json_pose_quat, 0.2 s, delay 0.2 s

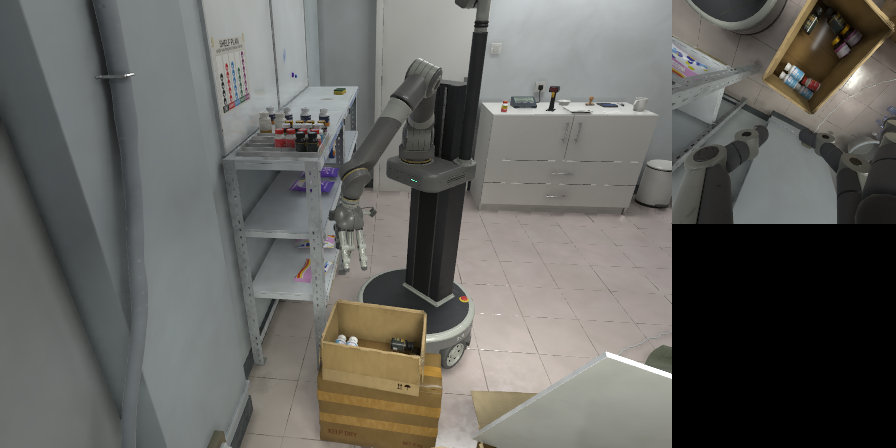R 595 173 859, 9 -13 -99, 32 94 -9, 41, tips 0 -33 176, 30 125 157, 0 31 178, -30 124 157. Base. Camera 1325 1140 1577, -53 -72 -46, -80 60 -3
{"arm": {"position": [0.595, 0.173, 0.859], "rotation": [0.057, 0.160, 0.984, -0.056], "gripper": 0.041, "thumb": [0.000, -0.033, 0.176], "index": [0.030, 0.125, 0.157], "middle": [0.000, 0.031, 0.178], "ring": [-0.030, 0.124, 0.157]}, "base": [0.000, 0.000, 0.000]}

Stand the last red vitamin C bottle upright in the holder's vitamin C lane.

{"arm": {"position": [0.604, 0.209, 0.739], "rotation": [0.048, -0.110, 0.990, -0.078], "index": [0.030, 0.124, 0.157]}}
